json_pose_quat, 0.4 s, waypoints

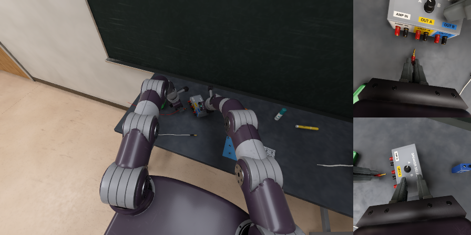R 668 104 883, 47 34 -82, 59 -81 0, 28. L 628 236 844, 23 -28 -93, -78 -63 0, 8. Camera 9 28 1650, 55 21 -81, 36 -93 0
{"right": {"position": [0.668, 0.104, 0.883], "rotation": [0.093, -0.906, -0.295, -0.289], "gripper": 0.028}, "left": {"position": [0.628, 0.236, 0.844], "rotation": [0.080, 0.887, -0.423, 0.168], "gripper": 0.008}}

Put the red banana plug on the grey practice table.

{"right": {"position": [0.668, 0.105, 0.879], "rotation": [0.091, -0.907, -0.295, -0.286]}, "left": {"position": [0.625, 0.242, 0.834], "rotation": [0.054, 0.895, -0.427, 0.119], "gripper": 0.000}}
